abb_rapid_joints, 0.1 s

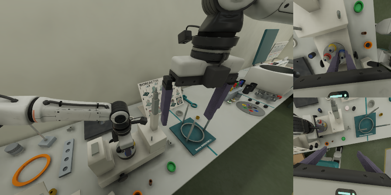R joints 132 43 -97 115 127 -97 72, 335 -162 1160, 0 0 -100, 0 -100 0, 128. L joints 96 18 -110 101 92 -72 4, 410 39 881, 0 0 -100, -98 -22 0, 24. Torso joints 386. Base. Head -9 35. Camera 156 -14 1372, 81 -13 -58, -16 -99 0
T_ROB_R: MoveAbsJ [131.7,43.3,-96.5,114.8,126.8,-97.5,72.3], vmax, fine, tool0;
T_ROB_R: g_MoveTo 128.0;
T_ROB_L: MoveAbsJ [95.7,17.8,-109.6,100.8,92.4,-71.6,4.1], vmax, fine, tool0;
T_ROB_L: g_MoveTo 23.8;
Set_torso [386.0];
Set_base [0.0,0.0,0.0];
Set_head [-9.1,35.3];

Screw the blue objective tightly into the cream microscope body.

T_ROB_R: MoveAbsJ [131.4,43.2,-96.7,115.0,126.5,-97.2,72.3], vmax, fine, tool0;
T_ROB_L: MoveAbsJ [94.7,18.0,-109.4,100.6,91.4,-71.6,-22.0], vmax, fine, tool0;
T_ROB_L: g_MoveTo 17.7;
Set_torso [388.4];
Set_base [0.0,0.1,0.0];
